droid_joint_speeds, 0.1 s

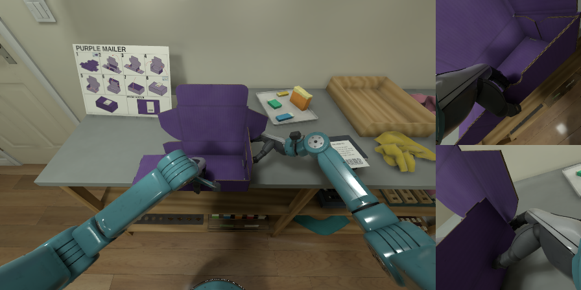R joints 35 24 -24 77 83 -58 20, 545 -103 857, -26 85 -45, 96 18 -21, 87, tips 12 -3 125, 21 99 126, 4 100 126. L joints 34 16 -50 112 8 -93 47, 447 61 820, -9 1 -100, -99 11 9, 47, tips 15 -17 124, 21 -77 125, 4 -81 124. Torso joints 294. Base. Head 0 49. Camera 151 0 1347, 66 0 -75, 0 -100 0

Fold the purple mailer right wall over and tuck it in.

[-0.31, 0.14, 0.01, 0.58, -0.65, 0.45, 0.84, 0.00, 0.000, 0.000, 0.000, 0.000, 0.000, 0.000, 0.000, 0.000, 0.000, 0.00, 0.00, 0.00, 0.00, 0.00, 0.00, 0.00, 0.48, 0.000, 0.000, 0.000, 0.000, 0.000, 0.000, 0.000, 0.000, 0.000, 0.000, 0.000, 0.000, 0.00, 0.00, 0.00]
